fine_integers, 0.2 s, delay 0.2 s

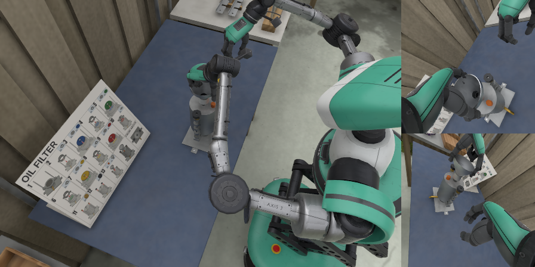R 515 -292 1022, -1 1 -100, 65 76 0, 26, tips 15 26 125, 23 67 125, 6 68 126, -10 40 66, -21 39 59. L 553 -71 1048, -1 2 -100, -87 50 1, 80, tips 15 3 125, 23 -94 124, 6 -89 126, -10 -43 56, -22 -41 51. Base. Camera 320 528 1810, 20 -48 -85, -93 -38 -1
51494,-29244,102189,-10837,-29374,-127,2610,1511,2607,12473,2328,6678,12491,638,6758,12557,-954,4021,6585,-2133,3902,5942,55306,-7139,104765,-15755,27130,299,7976,1520,310,12464,2338,-9406,12445,581,-8926,12569,-1019,-4278,5578,-2186,-4142,5117,0,0,0

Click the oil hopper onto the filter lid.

51478,-29237,102199,-10838,-29376,-125,2601,1530,2617,12475,2327,6640,12485,636,6765,12562,-963,4046,6528,-2072,3933,5960,55257,-7139,102903,-15753,27133,296,6421,1639,-1983,12671,2249,-7801,12547,604,-8188,12483,-1069,-4239,5588,-2117,-4060,5188,-10,1,0
